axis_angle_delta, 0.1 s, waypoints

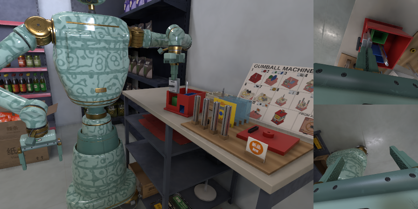R 359 -293 706, 0 0 -100, 0 -100 0, 110. L 361 324 1007, 4 1 -100, -20 98 0, 3. Base. Camera 1113 -237 1143, -82 50 -29, 52 86 3

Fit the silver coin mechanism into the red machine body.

right position: 0.0 0.0 0.0
left position: 0.1 0.0 -0.3; rotation: -0.33 0.94 0.01 1.6; gripper: 0.0
base: 0.1 0.0 0.0
